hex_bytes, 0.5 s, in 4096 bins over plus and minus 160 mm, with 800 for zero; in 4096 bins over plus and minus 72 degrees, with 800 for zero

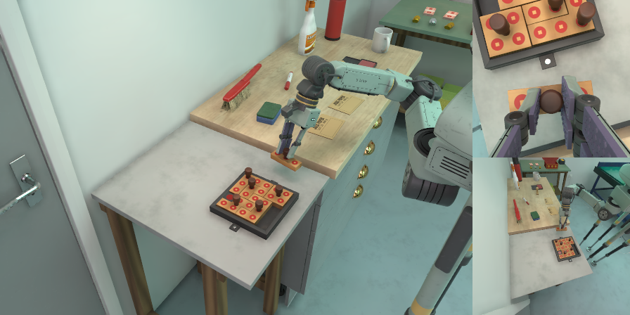R 150 750 940, -29 93 -24, -64 0 76, 20. Base. Camera 830, 0 64 77, 100 0 0

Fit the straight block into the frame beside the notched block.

B415EC89F6AF801B40FFF800800800
